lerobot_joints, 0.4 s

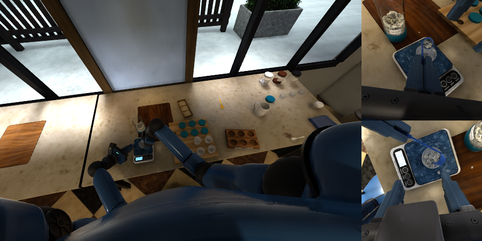R joints -36 15 87 17 -83 -43, 460 139 159, 8 42 -91, 98 -17 0, 66. L joints 32 -12 100 55 -74 95, 455 241 136, 63 -53 -56, -67 -74 -6, 6. Torso joints 770. Base. Head -10 57. Camera 99 -12 922, 53 -10 -84, -18 -98 0
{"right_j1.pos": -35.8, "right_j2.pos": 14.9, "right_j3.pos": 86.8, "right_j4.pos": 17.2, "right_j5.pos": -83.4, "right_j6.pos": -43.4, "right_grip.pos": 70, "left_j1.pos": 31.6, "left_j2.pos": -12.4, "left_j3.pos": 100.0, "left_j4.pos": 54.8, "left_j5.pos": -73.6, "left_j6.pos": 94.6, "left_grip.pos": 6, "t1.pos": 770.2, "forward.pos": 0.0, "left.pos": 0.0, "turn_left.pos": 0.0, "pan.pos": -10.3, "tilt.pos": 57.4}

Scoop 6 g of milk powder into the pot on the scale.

{"right_j1.pos": -35.8, "right_j2.pos": 15.0, "right_j3.pos": 86.8, "right_j4.pos": 17.1, "right_j5.pos": -83.4, "right_j6.pos": -43.4, "right_grip.pos": 70, "left_j1.pos": 33.4, "left_j2.pos": -11.7, "left_j3.pos": 96.5, "left_j4.pos": 59.1, "left_j5.pos": -73.8, "left_j6.pos": 90.6, "left_grip.pos": 0, "t1.pos": 770.0, "forward.pos": 0.0, "left.pos": 0.0, "turn_left.pos": 0.0, "pan.pos": -10.3, "tilt.pos": 57.3}
